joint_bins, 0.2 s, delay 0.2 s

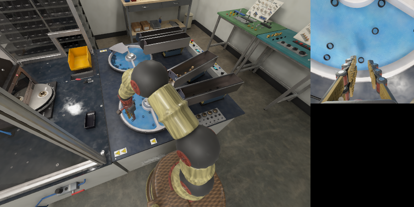R joints -19 18 38 89 -1 35 79, 550 181 58, -1 -1 -100, -86 -50 1, 27. Torso joints 263. Base. Camera 46 169 902, 55 -20 -81, -33 -94 0

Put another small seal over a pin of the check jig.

128 127 128 129 128 127 129 52 128 128 128 128
